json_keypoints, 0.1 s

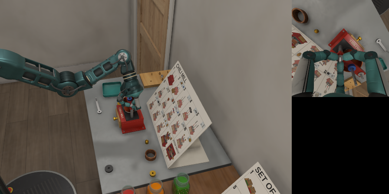R 568 -222 142, 0 0 -100, 9 100 0, 14, tips 0 -16 136, 13 8 136, -13 7 136. Base. Camera 71 -985 1025, 45 59 -67, 81 -58 3
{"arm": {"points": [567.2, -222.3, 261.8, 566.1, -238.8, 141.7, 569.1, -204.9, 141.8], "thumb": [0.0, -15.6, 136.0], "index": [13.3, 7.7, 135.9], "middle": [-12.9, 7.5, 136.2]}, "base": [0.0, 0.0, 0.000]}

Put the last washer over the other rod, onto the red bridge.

{"arm": {"points": [567.2, -222.3, 261.9, 566.8, -231.8, 141.8, 568.5, -211.9, 141.9], "thumb": [0.0, -13.0, 133.9], "index": [10.3, 3.7, 133.9], "middle": [-11.0, 4.5, 134.0]}, "base": [-0.2, 0.0, 0.000]}
